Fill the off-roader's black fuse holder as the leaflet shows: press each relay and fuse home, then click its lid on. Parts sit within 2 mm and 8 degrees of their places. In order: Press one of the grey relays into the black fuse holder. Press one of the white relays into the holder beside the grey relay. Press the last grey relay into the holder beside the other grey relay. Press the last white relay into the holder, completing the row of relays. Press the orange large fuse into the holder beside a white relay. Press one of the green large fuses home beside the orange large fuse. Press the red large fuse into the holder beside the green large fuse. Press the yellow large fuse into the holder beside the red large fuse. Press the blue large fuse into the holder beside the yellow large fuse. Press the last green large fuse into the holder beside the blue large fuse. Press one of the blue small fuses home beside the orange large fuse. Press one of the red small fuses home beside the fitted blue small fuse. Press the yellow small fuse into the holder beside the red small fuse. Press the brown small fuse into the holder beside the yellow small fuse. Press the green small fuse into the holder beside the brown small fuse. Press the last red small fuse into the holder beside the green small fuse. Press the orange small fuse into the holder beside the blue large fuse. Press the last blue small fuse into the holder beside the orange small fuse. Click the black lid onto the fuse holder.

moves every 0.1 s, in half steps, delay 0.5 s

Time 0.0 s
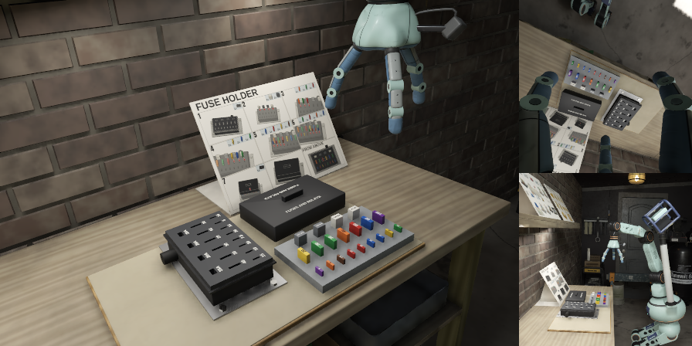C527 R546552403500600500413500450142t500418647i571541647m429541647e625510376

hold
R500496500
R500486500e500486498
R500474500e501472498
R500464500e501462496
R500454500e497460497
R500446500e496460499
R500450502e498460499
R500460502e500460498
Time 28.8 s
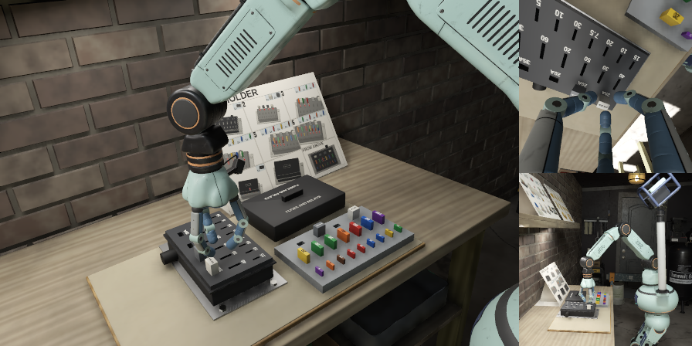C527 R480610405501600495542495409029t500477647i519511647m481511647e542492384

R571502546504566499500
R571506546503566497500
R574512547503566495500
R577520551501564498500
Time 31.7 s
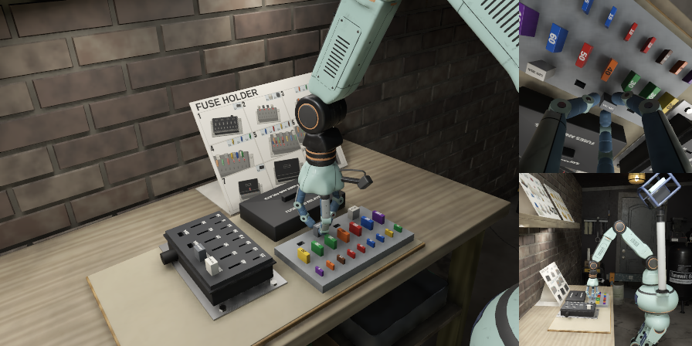C527 R526626435500600500418500442020t500483647i516509647m484509647e559490402

Rt500527480i464480467m536479468
Rt500525482i465481470
Ri466482470m535481470
hold
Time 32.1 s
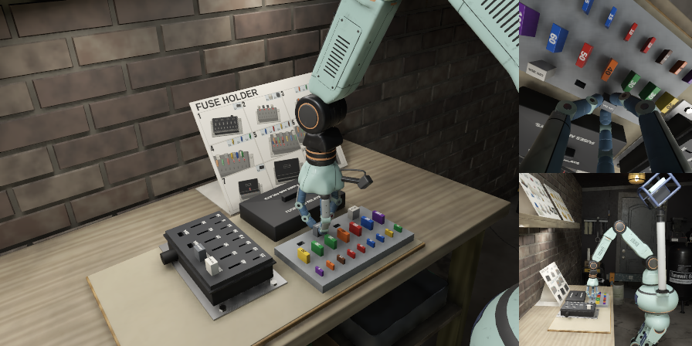C527 R526626436500600500418500442013t500489647i513507647m486508647e559490402

Rt500523484
hold
R500496500
R500480500i465483471m535482471
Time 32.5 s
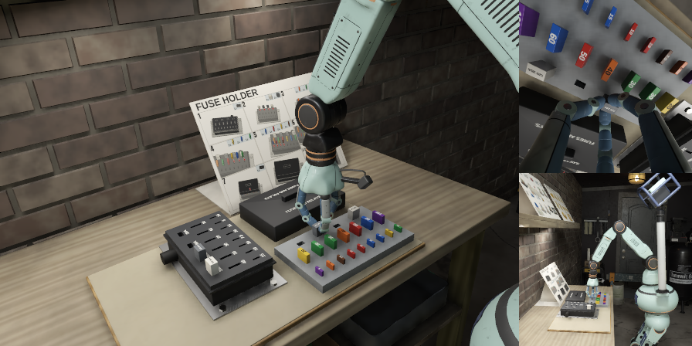C527 R526626436500600500418500442008t500491645i512506646m487507646e559490402

R496462499500496500500
R478444493500482500500
R454434489498466500500
R426440484499450502500
R404452481499438502500
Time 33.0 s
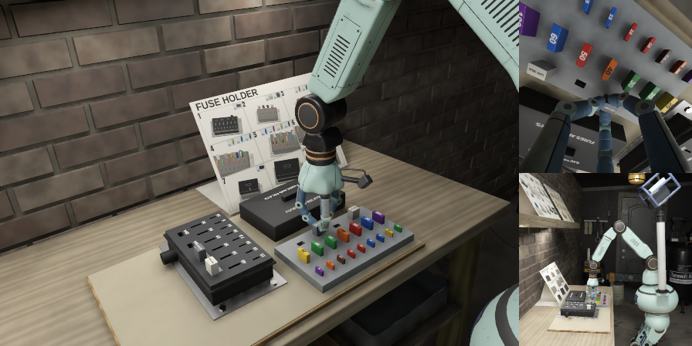C527 R526624436500600500418500442008t500491645i512506646m487507646e560489401

R400468478496434501500i464484470m535482470
R401478477496432501500
R404490479496432501500
R404496481496432501500
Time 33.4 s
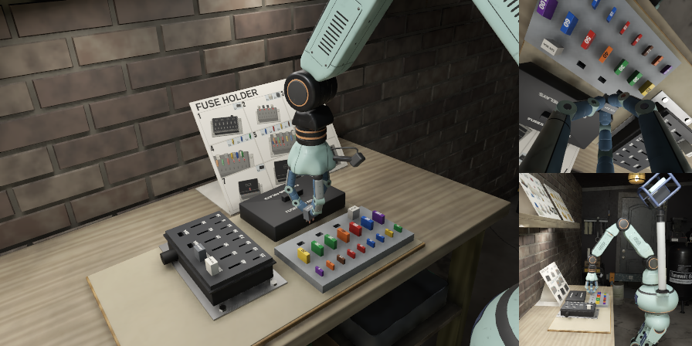C527 R519612434499600500431499428008t500491645i512506646m487507646e561485396

R404500479496432501500
R401500477498432500500
R401500477498438500500
R401502477498444500500t500522485i464484470m536483470
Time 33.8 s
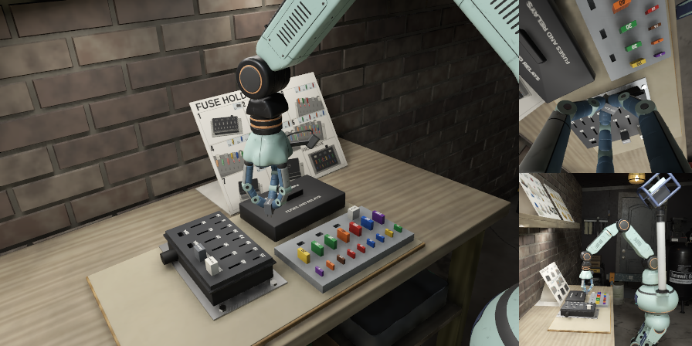C527 R495606428500600497481497402008t500492644i512507646m487507646e551489392

R415506480499456502500
R432510484499468502500
R457514492498480500500
R476518496500490500500
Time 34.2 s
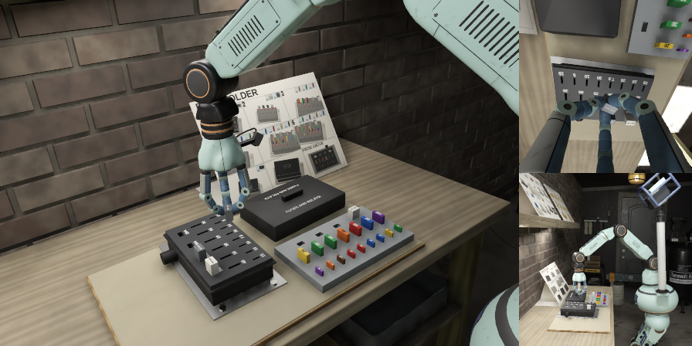C527 R476605424502600496526495403008t500492644i512507646m487507646e542497392

R491512498m537483469
R498502500500500502500
hold
hold
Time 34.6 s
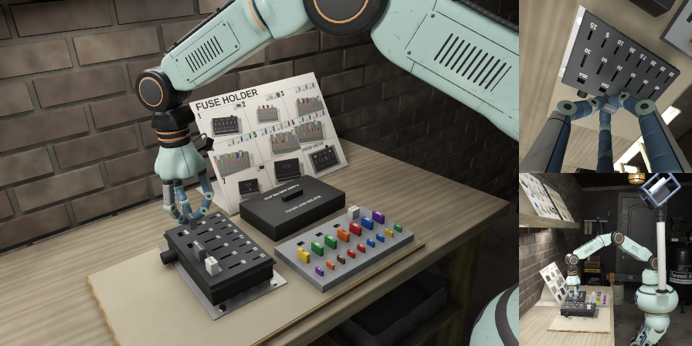C527 R459607420504600495553494416008t500492644i512507646m487507646e530510390

R502512501499502502500t500521486i463484469m537483468
R505524503
R503528503498500500500
R500526502
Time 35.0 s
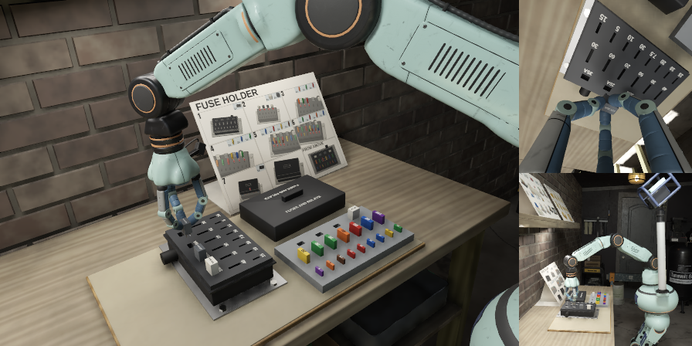C527 R457609419504600495556494417008t500492644i512507646m487507646e528514390

R500520500
R500514500
R500512500
R500514500
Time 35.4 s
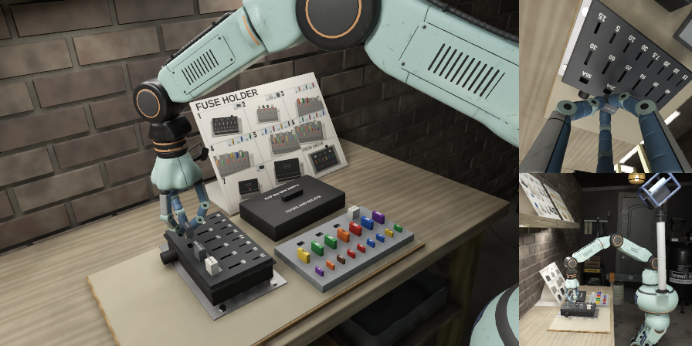C527 R458613420503600494555494417008t500492644i512507646m487507646e528515391

R500516500t500520487i463485469
R500520498
R500524498i463485470m536484470
R501526498
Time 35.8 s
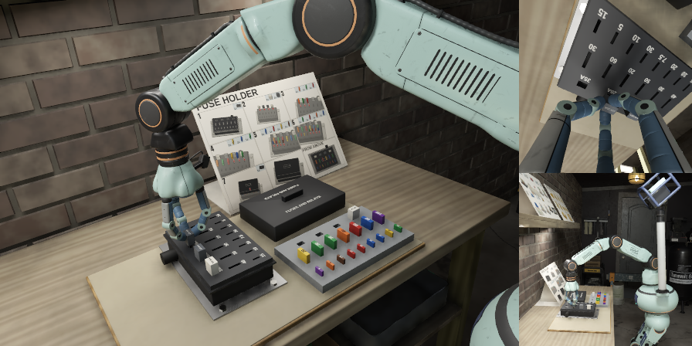C527 R458616420503600494555493417008t500492644i512507646m487507646e527517391

hold
Rt500523483i467481471m534481472
R500508500
R500498500
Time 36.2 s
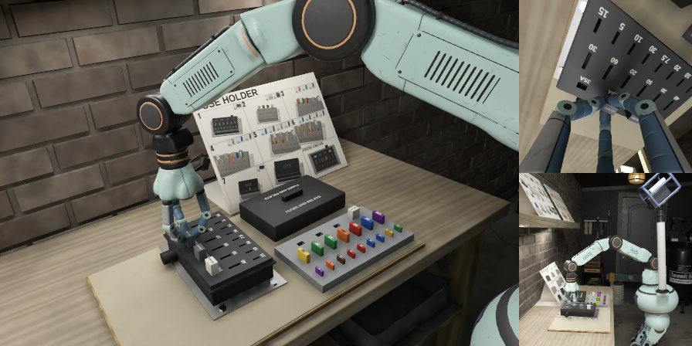C527 R458618420503600494555494417008t500492644i512507645m487507645e526518392

R500498500
hold
R500498500
hold
Rt500519488i473486480m527486480
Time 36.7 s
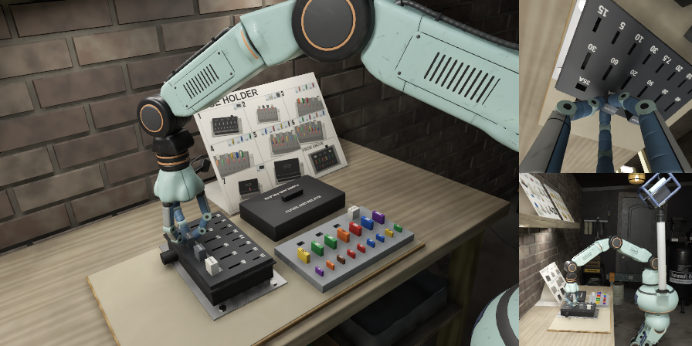C527 R458618420503600494555493417008t500492644i512506645m487506645e527518392

Rt500507497i490495495m510495495
Rt500499500i501500500m499500500
Rt500497500i502501500m498501500
Rt500495500i504502500m497502500
Rt500490501i506504500m494504500
Rt500490501i506504500m494505500
Ri503503500m498502500
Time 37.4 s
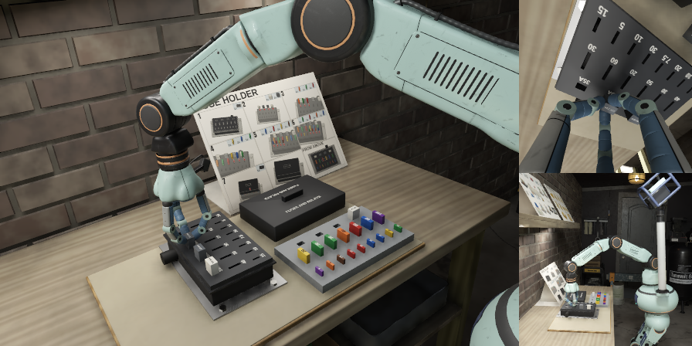C527 R458618420503600494555493417010t500491645i512506646m486507646e527518392

R500498500t500497501
R500482500m501500501
R506466500500502500500
R533462510500512500500
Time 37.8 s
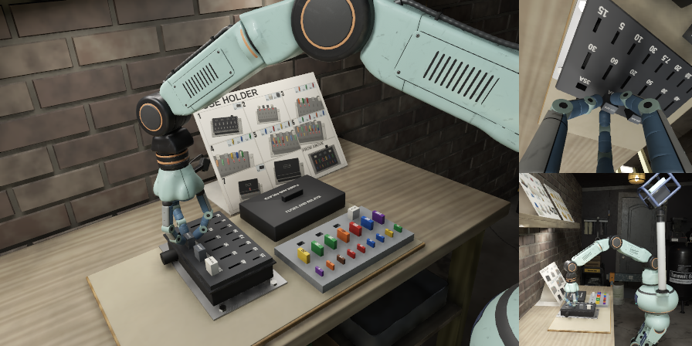C527 R458618420503600494555493417023t500483646i517509646m481510646e527517392

R566470523500522500500
R595482532502536500500i500500501
R613494538502548500500
R617498539502554500500
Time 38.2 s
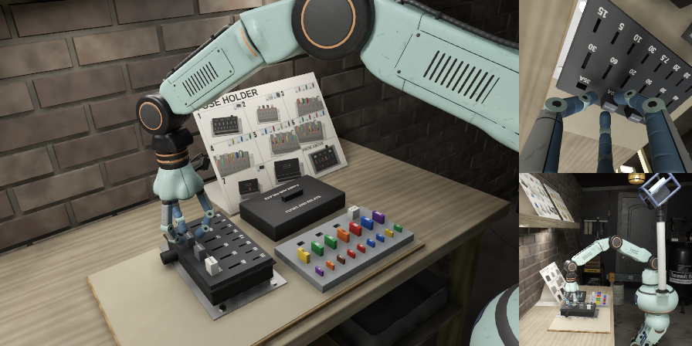C527 R458615420503600494555493417029t500478647i519511646m480511647e528515391

R619498540502560500500
R617500539504564499500
R615500537503566497500
R615498537501568498500
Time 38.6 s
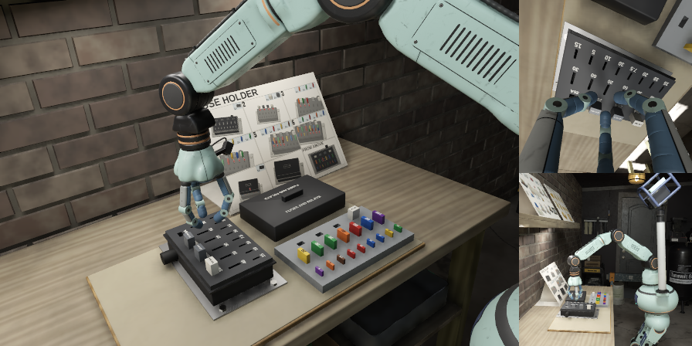C527 R474610425501600495536495407029t500478647i520511647m480511647e540501394

R615500539501568498500
R617502539503564497500
R617506539503560495500
R606514535501552496500
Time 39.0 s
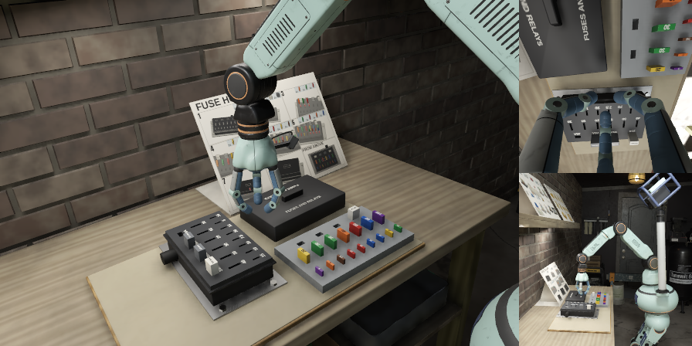C527 R497610433498600496497496400029t500478647i519511647m480511647e551492396

R593524532501542498500
R575534527501532498500
R556538517501522498500
R531534509501512498500
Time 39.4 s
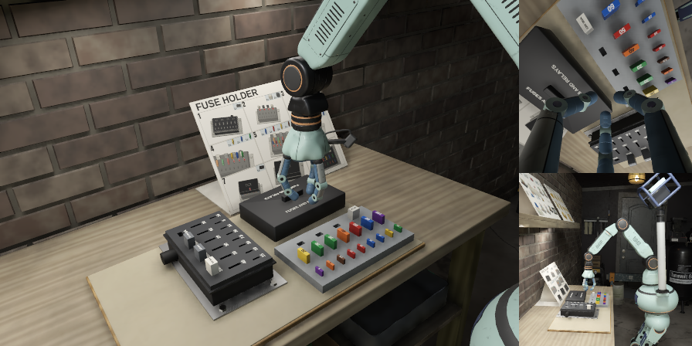C527 R522610442498600499448498415029t500478647i519511647m480511647e564485398

R512526505501508498500
R502514501
R500504500500500500500
hold
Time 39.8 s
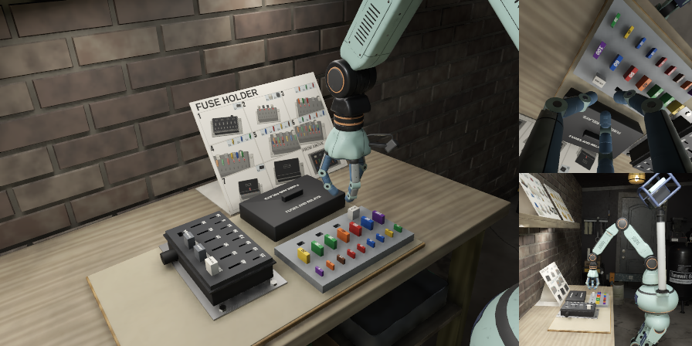C527 R543615449499600500422499437029t500478647i519511647m480511647e572485403

R500500500
R500502500
R500512500
R502522500
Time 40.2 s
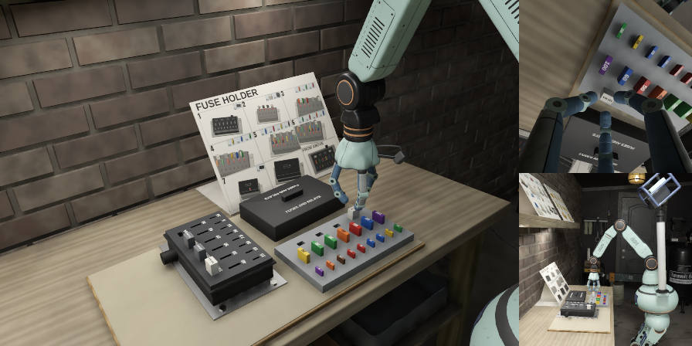C527 R547621450500600500418500442029t500478647i519511647m480511647e572487407

R502524500
R500520500
R500510500
hold
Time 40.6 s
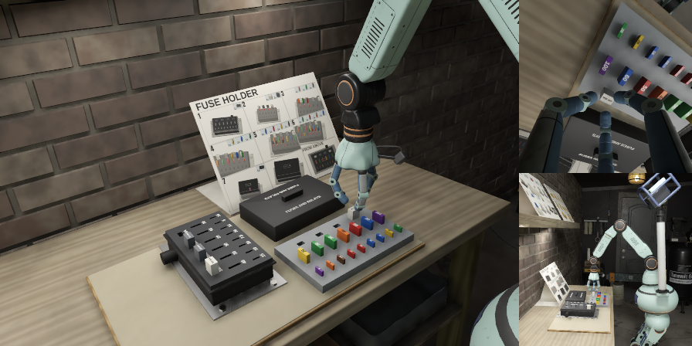C527 R547622450500600500418500442029t500478647i519511647m480511647e571488408

hold
Rt500505500i495497500m505497500
hold
Rt500506500i495497500m505497500
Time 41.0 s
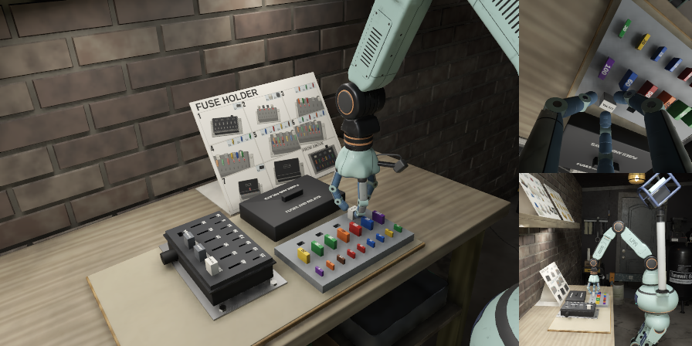C527 R547626450500600500418500442029t500478647i519511647m480511647e570490410

Rt500506500i495497500m505497500
Rt500505500i495497500m505497500
Rt500506500i499499499m501500499
Rt500506497i490495495m509495495
Rt500517490i476487484m524487484
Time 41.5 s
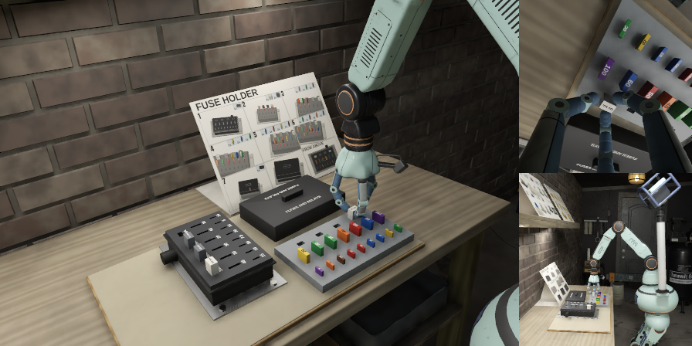C527 R547626450500600500418500442022t500481647i516510647m483510647e570490410

Rt500525483i466481472m534480472
Rt500526481i464480468m536480468
Rt500525482m536481469
Ri465482469
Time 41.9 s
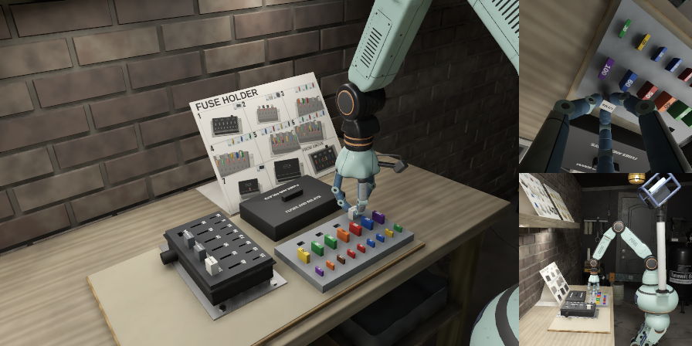C527 R547626450500600500418500442015t500487648i514508648m485508648e570490410

Rt500524483
Ri464482469
hold
hold
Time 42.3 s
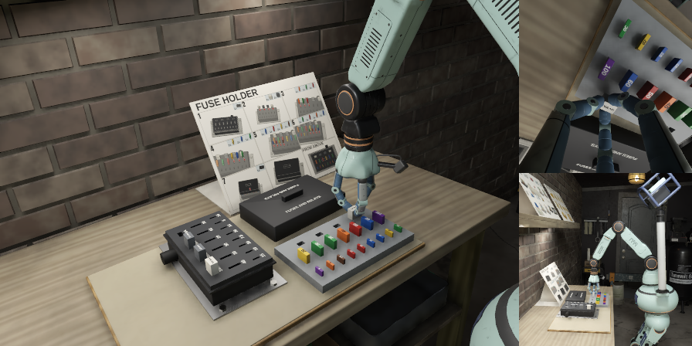C527 R547626450500600500418500442009t500490645i512506646m487506646e570490410

R500492500
R500476500
R489456499500494500500
R472442495500486500500
R446438489500474500500
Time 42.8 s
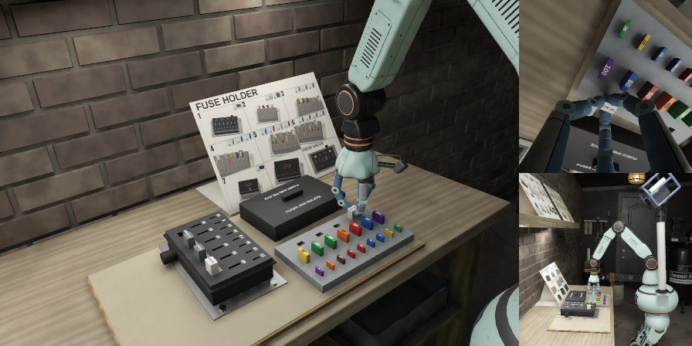C527 R547626450500600500418500442009t500491645i512506646m487507646e570490410

R418444484498464500500
R398456480498456500500t500523484i464482469m536482469
R389470478497450503500
R387480477497446503500
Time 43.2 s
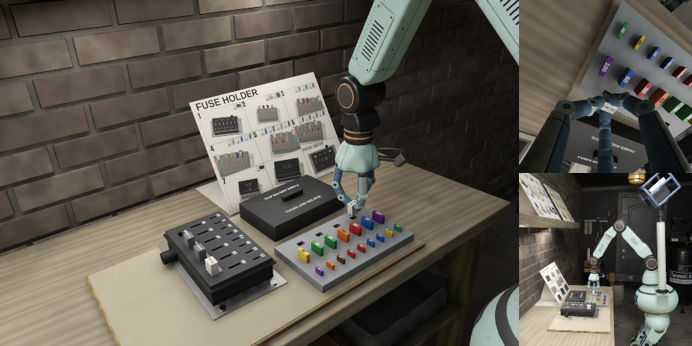C527 R546619450500600500420500440009t500491645i512506646m487507646e571486405

R385488477496442501500
R385496477498440500500
R385500477499440502500
R383500476497440503500i463483469m537483469
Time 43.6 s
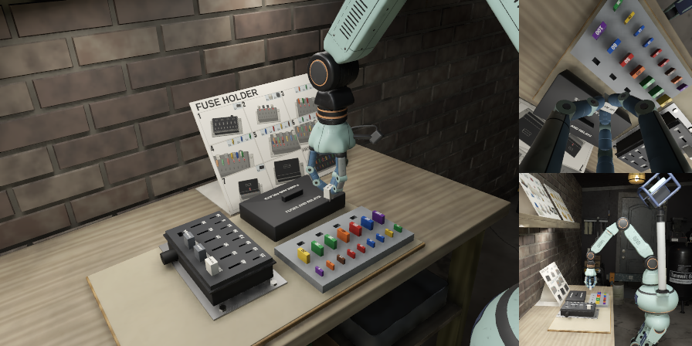C527 R530608447500600500437500422009t500491645i512506646m487507646e567484399

R385500477496442501500
R387502477498444500500
R387502477498446500500
R391502478498454500500
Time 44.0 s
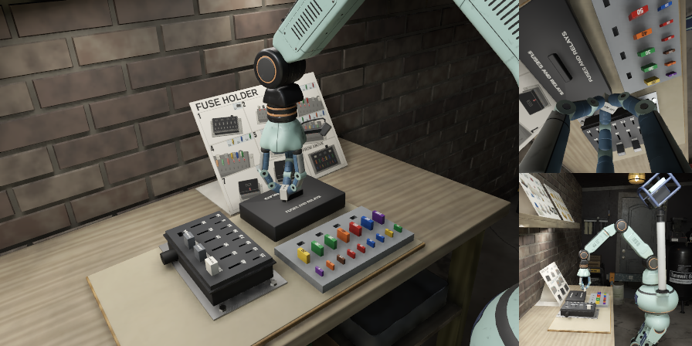C527 R505605442500600498476498403009t500491645i512506646m487507646e556490398

R402502479499462502500
R418504484499470502500
R431506487498478500500t500522485i463483468m537483468
R450512490500486500500
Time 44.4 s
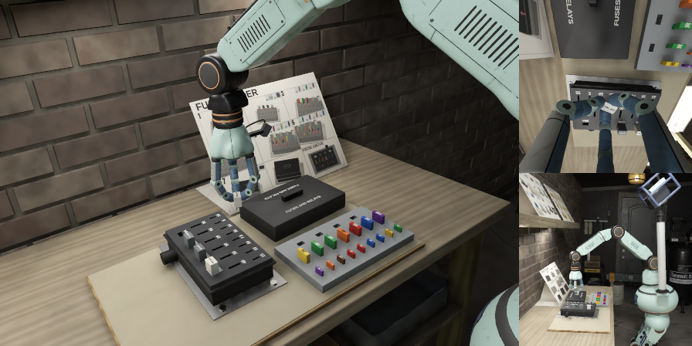C527 R476605435502600496526495404009t500491644i512507646m488507646e538505397

R472516495500492502500
R487514497
hold
hold
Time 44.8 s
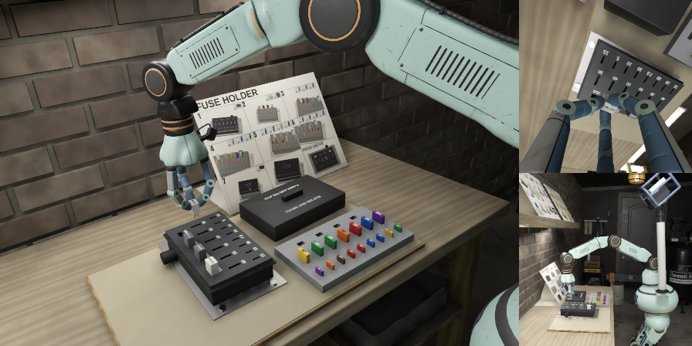C527 R456606431504600495551494414009t500491644i512507646m488507646e526522395

Rt500521486i462483467
hold
R500506502
R500518502
